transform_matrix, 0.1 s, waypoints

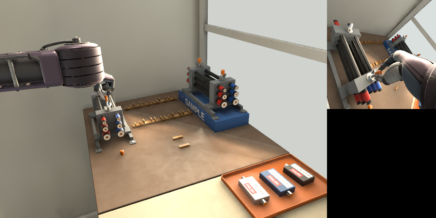R 480 -29 183, 3 0 -100, 97 25 3, 3, tips 13 28 104, 13 49 105, 5 38 53, -9 35 47, -18 35 43. Base. Camera 197 -841 529, 49 75 -44, 82 -57 -7
matrix: -0.252 0.967 0.028 0.480 0.968 0.252 -0.004 -0.029 -0.011 0.026 -1.000 0.183; gripper: 0.003; thumb: 0.013 0.028 0.104; index: 0.013 0.049 0.105; middle: 0.005 0.038 0.053; ring: -0.009 0.035 0.047; little: -0.018 0.035 0.043
base: 0.000 0.000 0.000

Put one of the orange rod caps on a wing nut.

matrix: -0.252 0.967 0.031 0.481 0.968 0.252 -0.008 -0.029 -0.015 0.028 -0.999 0.173; gripper: 0.001; thumb: 0.014 0.036 0.102; index: 0.014 0.042 0.103; ring: -0.008 0.034 0.048; little: -0.018 0.035 0.044
